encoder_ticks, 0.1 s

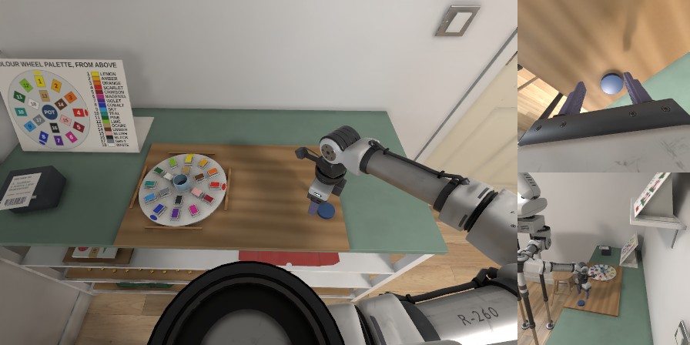R joints 93 96 -105 123 87 -74 -22, 573 -215 71, 1 1 -100, 79 -62 0, 69. Torso joints 684. Base. Head -7 53. Camera 243 -9 668, 60 -7 -80, -12 -99 0
3107,3139,855,3453,3039,1208,1799,69,684,0,0,2048,1969,2652

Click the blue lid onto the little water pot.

3136,3127,836,3429,3022,1218,1750,69,684,0,0,2048,1970,2652
